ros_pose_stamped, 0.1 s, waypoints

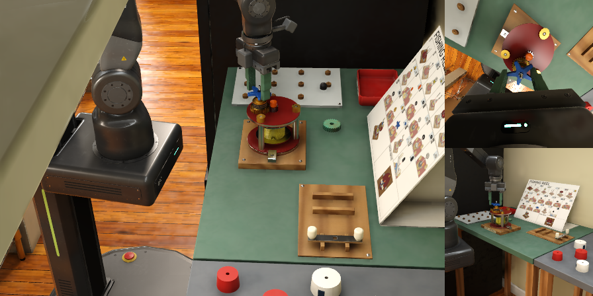R 389 69 154, 1 0 -100, 74 -67 0, 48. Base. Camera 729 -1367 1041, -24 78 -58, 96 26 -4
pose: {position: {x: 0.3887, y: 0.0686, z: 0.1538}, orientation: {x: 0.914, y: 0.406, z: 0.003, w: 0.001}}
gripper: {position: 0.0479}
base: {forward: 0.0000, left: 0.0000, turn_left: 0.000}

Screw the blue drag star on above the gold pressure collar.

pose: {position: {x: 0.3891, y: 0.0694, z: 0.1535}, orientation: {x: 0.952, y: 0.307, z: 0.003, w: 0.001}}
gripper: {position: 0.0729}
base: {forward: 0.0005, left: -0.0002, turn_left: 0.000}
